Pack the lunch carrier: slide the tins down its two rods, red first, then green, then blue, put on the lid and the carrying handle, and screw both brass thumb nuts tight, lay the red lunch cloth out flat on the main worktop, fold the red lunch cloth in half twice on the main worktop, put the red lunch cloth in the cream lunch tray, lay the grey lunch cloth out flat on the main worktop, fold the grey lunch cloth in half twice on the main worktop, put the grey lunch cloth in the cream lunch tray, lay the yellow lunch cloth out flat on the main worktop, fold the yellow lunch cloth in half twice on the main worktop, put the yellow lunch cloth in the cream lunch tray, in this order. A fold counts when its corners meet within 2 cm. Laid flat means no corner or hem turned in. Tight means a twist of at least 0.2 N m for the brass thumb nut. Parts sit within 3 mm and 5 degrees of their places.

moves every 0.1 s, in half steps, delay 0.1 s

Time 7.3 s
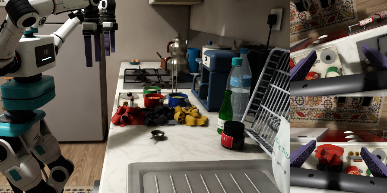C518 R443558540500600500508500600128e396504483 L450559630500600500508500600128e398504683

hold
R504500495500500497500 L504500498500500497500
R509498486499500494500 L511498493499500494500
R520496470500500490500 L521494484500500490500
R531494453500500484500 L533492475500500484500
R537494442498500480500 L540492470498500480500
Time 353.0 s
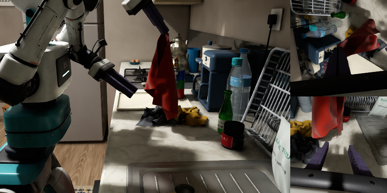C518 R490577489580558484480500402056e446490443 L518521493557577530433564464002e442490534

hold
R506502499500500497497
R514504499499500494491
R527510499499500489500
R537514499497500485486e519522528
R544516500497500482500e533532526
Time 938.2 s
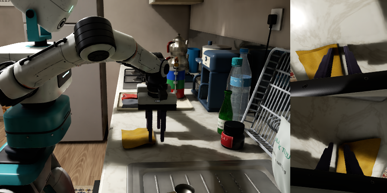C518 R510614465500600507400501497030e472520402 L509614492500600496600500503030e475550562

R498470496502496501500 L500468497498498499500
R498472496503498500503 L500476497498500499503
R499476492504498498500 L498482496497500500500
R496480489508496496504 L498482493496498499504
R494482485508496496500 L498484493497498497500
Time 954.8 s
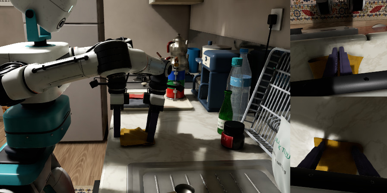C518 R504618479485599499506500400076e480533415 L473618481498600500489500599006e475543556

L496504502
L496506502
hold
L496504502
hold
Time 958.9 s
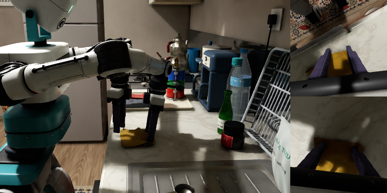C518 R504618479484599499506500400076e480533415 L475615489497600500529500596044e474544564

L503510503
hold
L503504500502500501500
hold
hold
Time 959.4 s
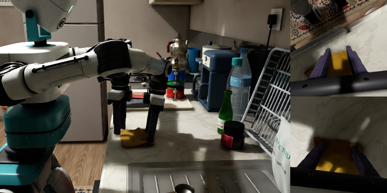C518 R504618479484599499506500400076e480533415 L475617490497600501529500596044e474545564

L500500500
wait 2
L502502501
L502504501
L500506500
L501508498
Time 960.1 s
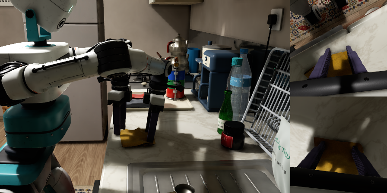C518 R504618479484599499506500400076e480533415 L475617490497600501529500596044e474545564

L501508498
L500508500500500500497
L500508500499500502508
L500508500499500502500
L500506500
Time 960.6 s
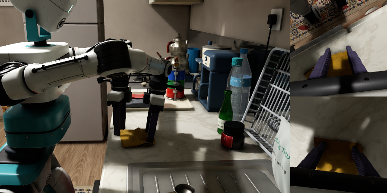C518 R504618479485599499506500400076e480533415 L475618490498600501529500596044e474545564

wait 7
L500506500499500502496
L500506497
L500506497499500502490
L499506494499500502490
L499506494500500503497
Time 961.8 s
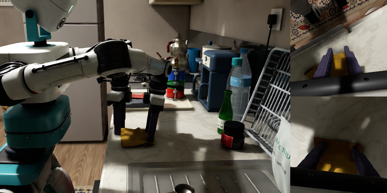C518 R504618479485599499506500400076e480533415 L475618489498600501529500596033e474545564

L499506494
L498506496
L498506499499500502508
hold
hold
hold
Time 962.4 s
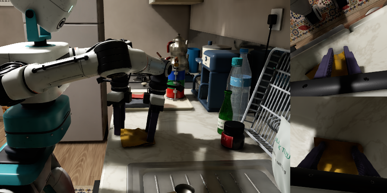C518 R504618479485599499506500400076e480533415 L475618488497600501529500596030e474545563

L500506500500500500500
hold
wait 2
R500508500 L500500500
L500494500
R500504500 L500486500
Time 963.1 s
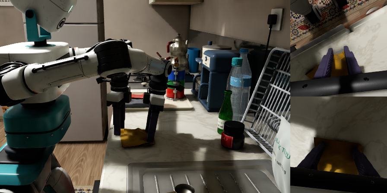C518 R504618479485599499506500400076e480533415 L475618488498600501529500596031e474545563

R500502500 L500478500499498502496
R500500500 L501476496498492499500
R500498500 L501478493500486497492
R501496498 L500480487500482497500
R501492498 L500480482500482497488
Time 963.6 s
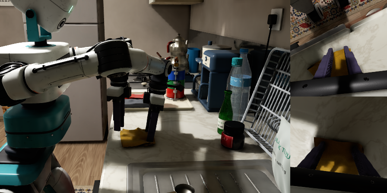C518 R504617479484599499506500400076e480533415 L475613487498600500523500597031e474543562

R502490501 L498480480500482497500
R500490500500500500503 L501482480500482497496
R500490500 L501486483500484497500
R500490500500500500507 L500488484500486497500
R502488501 L501490486498488499500
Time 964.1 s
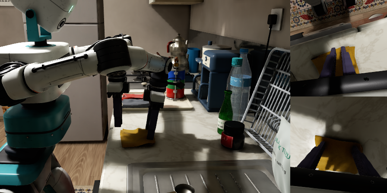C518 R504615479484599499506500400076e480532415 L475607482501600500506500600015e474539558

R503484500500500500505 L500492487500492500496
R504480498 L500492490500494500500
R507476498500500500504 L500492490500494497500
R508474499 L502494491500494497500
R508474499500500500503 L501496493500494500500
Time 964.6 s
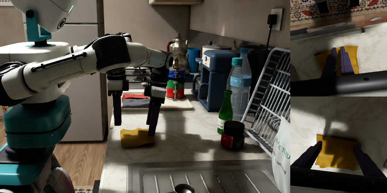C518 R505610479485599499506500400092e479530415 L475605479502600500498500600011e474537554

R507480498 L499498494500496500500
R504486498 L501500496500496500503
R503492500
R503496500 L500500500
L500500500500500500495
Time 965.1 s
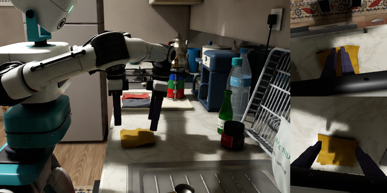C518 R507605478485599499506500400095e479528415 L475604478502600500494500600014e474536553

R500500500
hold
hold
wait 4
L497500500
hold
